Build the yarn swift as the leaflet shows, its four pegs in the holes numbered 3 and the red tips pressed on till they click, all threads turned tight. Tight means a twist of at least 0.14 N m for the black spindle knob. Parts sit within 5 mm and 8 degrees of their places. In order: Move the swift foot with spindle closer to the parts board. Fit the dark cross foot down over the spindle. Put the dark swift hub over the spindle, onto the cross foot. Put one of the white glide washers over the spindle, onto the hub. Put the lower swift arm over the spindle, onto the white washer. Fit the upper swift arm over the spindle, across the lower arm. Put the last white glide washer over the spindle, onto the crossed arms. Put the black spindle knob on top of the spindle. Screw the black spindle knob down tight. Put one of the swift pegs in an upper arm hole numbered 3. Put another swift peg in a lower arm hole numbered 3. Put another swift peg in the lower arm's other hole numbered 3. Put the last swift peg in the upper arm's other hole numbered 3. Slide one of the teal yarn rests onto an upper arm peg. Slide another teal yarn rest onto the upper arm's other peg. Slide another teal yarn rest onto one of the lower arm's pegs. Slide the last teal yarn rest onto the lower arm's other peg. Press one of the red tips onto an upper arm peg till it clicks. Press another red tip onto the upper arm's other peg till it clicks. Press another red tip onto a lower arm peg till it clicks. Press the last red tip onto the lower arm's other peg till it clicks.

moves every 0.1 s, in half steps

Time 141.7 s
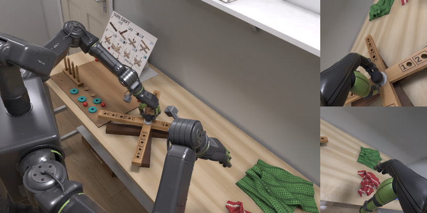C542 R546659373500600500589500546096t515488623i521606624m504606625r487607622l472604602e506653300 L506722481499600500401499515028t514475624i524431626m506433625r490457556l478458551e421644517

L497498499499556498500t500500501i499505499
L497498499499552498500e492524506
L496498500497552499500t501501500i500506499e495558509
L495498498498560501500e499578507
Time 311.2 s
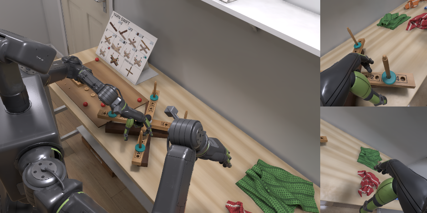C542 R546659373500600500589500546096t515488623i521606624m504606625r487607622l472604602e506652299 L495719448513593465404502471089t516508624i522396625m505412626r490460566l479461560e414684514

Lt500504499m501482499
hold
Lm500496500
hold
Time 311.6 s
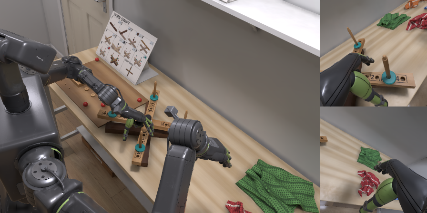C542 R546659373500600500589500546096t515488623i521606624m504606625r487607622l472604602e506652299 L495719448513593465404502471096t516512623i524395625m506394625r490460566l479461560e414684514

Le505480506
Le512460512
L500496500e516450515
Le517450512
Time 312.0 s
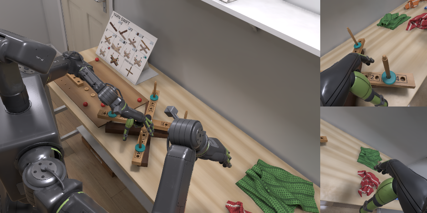C542 R546659373500600500589500546096t515488623i521606624m504606625r487607622l472604602e506652299 L495720448513593465404502471096t516512623i524395625m506394625r490460566l479461560e416677516

Le516448510
L497498499500502500500e515450508
Le514452507
L496498502
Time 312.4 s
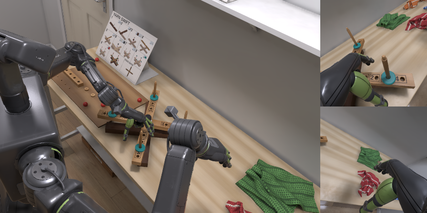C542 R546659372500600500589500546096t515488623i521606624m504606625r487607622l472604602e506653299 L495720448512593465404502471096t516512623i524395625m506394625r490460566l479461560e419666517

hold
hold
Le504496498
hold
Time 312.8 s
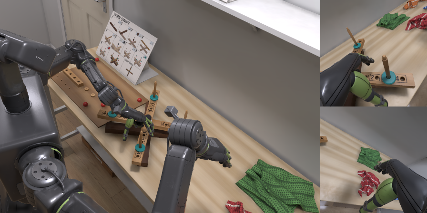C542 R546659373500600500589500546096t515488623i521606624m504606625r487607622l472604602e506652299 L495719448512593465404502471096t516512623i524395625m506394625r490460566l479461560e419665518

hold
hold
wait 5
L497488512502500499500t499488502i500507501m500508501
L498478529504500500500t499483502i500512501m500513501
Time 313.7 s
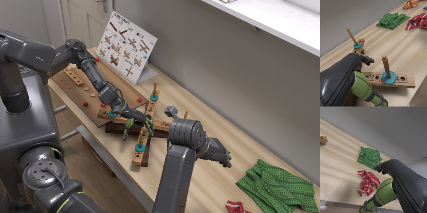C542 R546659372500600500589500546096t515488623i521606624m504606625r487607622l472604602e506652299 L495719449512593465404502471096t515510623i524397625m506395625r490460566l479461560e419664518

L497464550505500502500i500511500m500512500
L496454563505498502500t500490500m500511500
L496448577507498501500t500492500i500507499m500511500e451452518
L494448587508500503500t500490499i500511500m500512500
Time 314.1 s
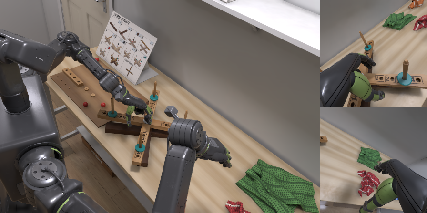C542 R546659373500600500589500546096t515488623i521606624m504606625r487607622l472604602e506653300 L495710462512595470405502470068t515493625i524409625m506411626r490460566l479461560e410656521

L495454593509500505500t500489500i500512500m500512500
L496460597508500503500t500491500i500512500m500512500
L495470599511500504500t500501500i500501500m500501500
L495478599513498505500t500496499i500502500m500502499r500500499l500500499
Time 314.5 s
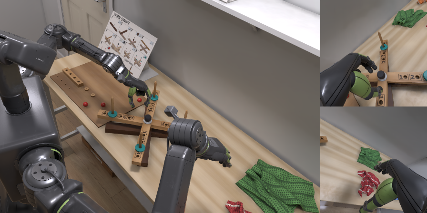C542 R546659373500600500589500546096t515488623i521606624m504606625r487607622l472604602e506653300 L494702483509597476404502470045t515483625i524423626m506424626r490460566l479461560e399651523

L496486601513498505500t500498500i500505500m500504500r500500499e472486502
L494492602513500505500t500496500i500505500m500505500r500499500e474488501
L494496602513500505500t500497500i500505500m500504500r500500501e485494500
L495500599511498504500t500495499r500499500e491502500
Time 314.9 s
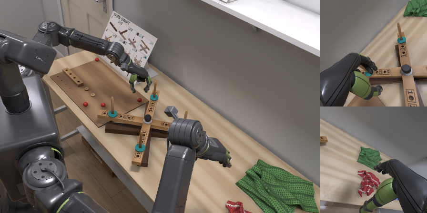C542 R546659373500600500589500546096t515488623i521606624m504606625r487607622l472604602e506653299 L494701505506599485405501470039t515481625i524426626m506427625r490460566l479461559e394649523

L496500601511498504500t500498500r500501500l500500501e496498500
L494512597513498505500t500497500i500502500m500502500r500500499l500499500
L496528590513498505500t500501500i500501500m499500500r500501500l500500501
L497552579512500503500t500501500m500499500
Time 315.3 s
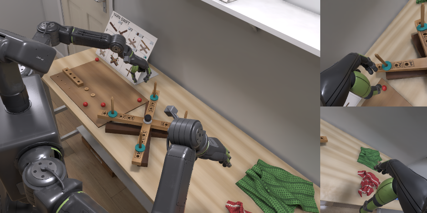C542 R546659373500600500589500546096t515488623i521606624m504606625r487607622l472604602e506652299 L493702524503600492405501469034t515478624i524428625m506428625r490460566l478461559e393650523

L496574559510500502500i500499500m500499500r500500501
L497586537
L499586518504500500500
L500578504e519522498
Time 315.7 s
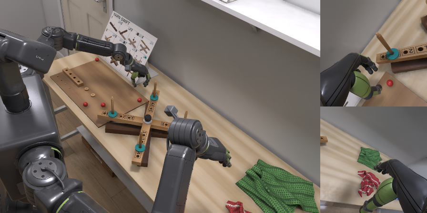C542 R546659373500600500589500546096t515488623i521606624m504606625r487607622l472604602e506652299 L493721536501600498405501469036t515479624i524428626m506427625r490460566l478461560e396655523

L499558498e517514499
L499538498502498499500
L497518499
hold
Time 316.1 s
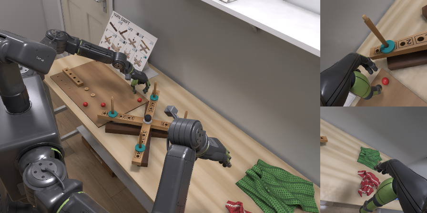C542 R546659373500600500589500546096t515488623i521606624m504606625r487607622l472604602e506653300 L493731537501600499405501468036t515479624i524428626m506427625r490460566l478461560e398658523

hold
hold
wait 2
L500496496
hold
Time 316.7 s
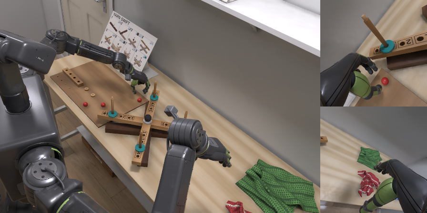C542 R546659373500600500589500546096t515488623i521606624m504606625r487607622l472604602e506653300 L493731536501600499405501468036t515479624i524428626m506427625r490460566l478461560e398658523

hold
hold
L500510500
L500524500
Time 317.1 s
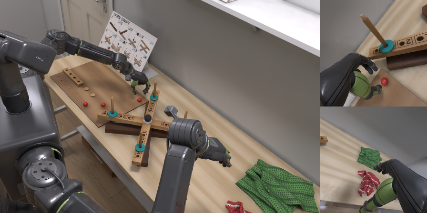C542 R546659373500600500589500546096t515488623i521606624m504606625r487607622l472604602e506653300 L494732536501600499405501468036t515479624i524428626m506427625r490460566l478461560e399658523

L499534498501502502500
L499538498
L498536501
L497530499
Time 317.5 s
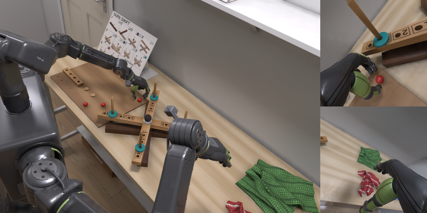C542 R546659373500600500589500546096t515488623i521606624m504606625r487607622l472604602e506653300 L494740536500600499405500469036t515479624i524428626m506427625r490460566l478461560e401661522

L497522499
L497514499
hold
L499500498
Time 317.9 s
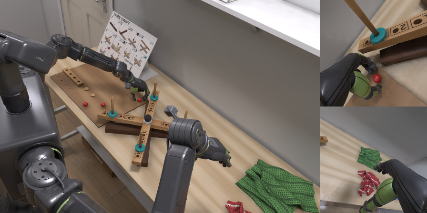C542 R546659373500600500589500546096t515488623i521606624m504606625r487607622l472604602e506653300 L494743536501600499405500469036t515479624i524428626m506427625r490460566l478461560e402663522

L499498498t500495500i500506500m500505500
hold
Lm500505500
Lt500496500i500506500m500505500
